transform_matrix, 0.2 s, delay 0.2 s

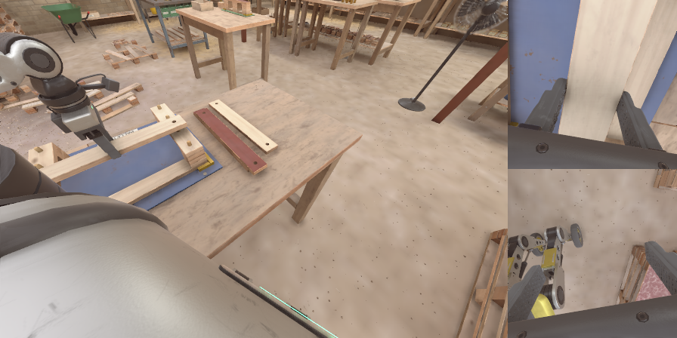R 263 -385 312, 0 0 -100, 0 -100 0, 110. L 210 520 121, 0 -1 -100, -38 -92 1, 54. Base. Head 29 52. Camera 106 36 436, 54 30 -78, 48 -88 0
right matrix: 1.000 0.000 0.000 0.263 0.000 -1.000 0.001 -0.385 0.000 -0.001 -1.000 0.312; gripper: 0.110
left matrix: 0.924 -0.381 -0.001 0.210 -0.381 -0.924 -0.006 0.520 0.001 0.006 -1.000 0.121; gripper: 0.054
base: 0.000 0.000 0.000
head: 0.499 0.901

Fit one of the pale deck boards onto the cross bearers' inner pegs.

right matrix: 1.000 0.000 0.000 0.263 0.000 -1.000 0.001 -0.386 0.000 -0.001 -1.000 0.312
left matrix: 0.924 -0.383 0.000 0.210 -0.383 -0.924 -0.006 0.521 0.002 0.005 -1.000 0.113; gripper: 0.044
